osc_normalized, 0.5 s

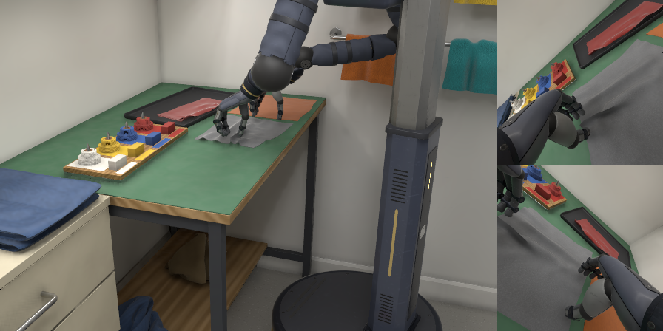R 397 -102 31, 4 1 -100, 98 20 5, 72, tips 15 3 125, 21 89 125, 4 91 125, -13 91 122, -27 92 108. L 385 114 37, 0 0 -100, -98 -20 0, 24, tips 15 -27 124, 21 -67 125, 4 -66 125, -13 -67 121, -28 -69 110. Base. Camera -512 1481 596, 49 -79 -38, -85 -53 0

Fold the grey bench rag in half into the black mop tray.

[0.106, 0.019, 0.005, -0.010, 0.036, 0.000, -0.16, 0.001, 0.056, 0.001, -0.001, -0.053, -0.002, 0.000, -0.043, 0.000, 0.000, -0.051, -0.001, 0.000, -0.052, 0.007, -0.045, -0.013, -0.003, 0.000, 0.000, 0.000, 0.11, -0.001, 0.049, 0.000, 0.000, -0.051, 0.000, 0.000, -0.049, 0.000, 0.004, -0.051, 0.000, -0.001, -0.048, 0.000, 0.000, 0.000, 0.000]
